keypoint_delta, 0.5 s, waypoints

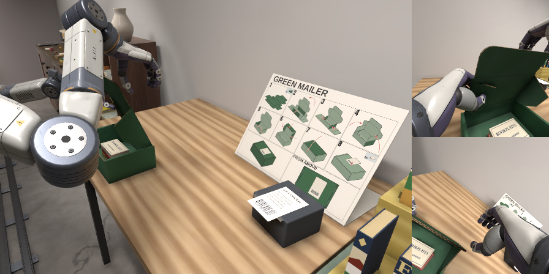R -183 220 771, 6 99 13, 75 -13 65, 49, tips 15 15 124, 21 79 125, 4 79 125, -12 79 122, -27 82 109. L -313 329 914, 67 57 -47, -73 44 -52, 3, tips 15 -41 122, 21 -59 125, 4 -58 123, -13 -57 121, -28 -57 109. Base. Camera 1293, 0 44 90, 100 0 0

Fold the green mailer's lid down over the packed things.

R435495588509499487503504481t500500500i500499500m500500500r500500500l500500500 L500502501502499502496503498t500489496i499511496m501507496r501503498l500499500 B500500500
